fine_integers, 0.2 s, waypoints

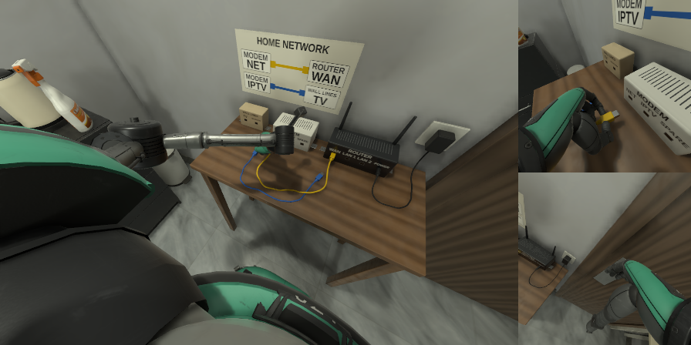R 458 -382 518, 0 0 -100, 100 0 0, 96, tips 15 -12 123, 21 106 124, 4 106 125, -13 107 122, -28 104 102. L 536 228 45, 42 -11 -90, -20 -98 2, 4, tips 18 -33 107, 18 -59 109, 7 -45 63, -10 -42 56, -22 -42 51. Base. Head 29 48. Camera 108 37 520, 51 32 -80, 48 -88 -4
45754,-38155,51771,-22172,-22215,-55,9600,1494,-1203,12307,2111,10564,12424,395,10632,12533,-1255,10667,12163,-2815,10435,10223,53600,22848,4482,29811,-2944,6820,435,1784,-3252,10669,1799,-5887,10906,655,-4487,6266,-990,-4215,5644,-2204,-4167,5093,0,0,0,5011,8460

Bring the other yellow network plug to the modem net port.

45764,-38145,51763,-22168,-22212,-56,9600,1492,-1200,12307,2112,10562,12425,393,10631,12533,-1256,10666,12164,-2816,10434,10224,54859,23912,3515,30243,-1776,7287,0,1970,-4806,9844,2208,-4272,9859,655,-4488,6310,-997,-4219,5653,-2140,-4096,5142,-1,2,0,5009,8459
